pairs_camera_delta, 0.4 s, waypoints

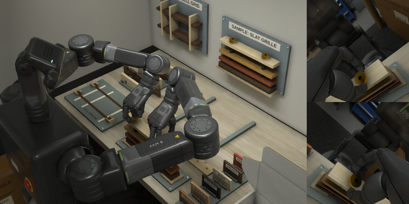R 38 130 1538, 5 80 60, -73 44 -52, 36, tips 15 21 124, 24 72 126, 7 72 125, -10 40 66, -21 39 60. L -67 56 1649, 6 80 60, 83 -37 42, 21, tips 16 -28 124, 24 -65 125, 7 -64 125, -10 -43 56, -22 -41 51. Base. Camera 2040, -6 -79 -61

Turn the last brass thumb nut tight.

R: position x=+1 y=+1 z=+0 rotation rx=+0.2 ry=+0.4 rz=+0.0 grip=-10 thumb thumb_x=+0 thumb_y=+5 thumb_z=+0 index index_x=+0 index_y=-6 index_z=+0 middle middle_x=+0 middle_y=-5 middle_z=+0 ring ring_x=+0 ring_y=+0 ring_z=+0 little little_x=+0 little_y=+0 little_z=-1 | L: position x=+0 y=+0 z=+0 rotation rx=+0.9 ry=-0.1 rz=-0.1 grip=-14 thumb thumb_x=-1 thumb_y=-5 thumb_z=-1 index index_x=-1 index_y=+4 index_z=-1 middle middle_x=+0 middle_y=+2 middle_z=-1 ring ring_x=+0 ring_y=+0 ring_z=+0 little little_x=+1 little_y=+1 little_z=+1 | base forward=+0 left=+0 turn_left=+0.0
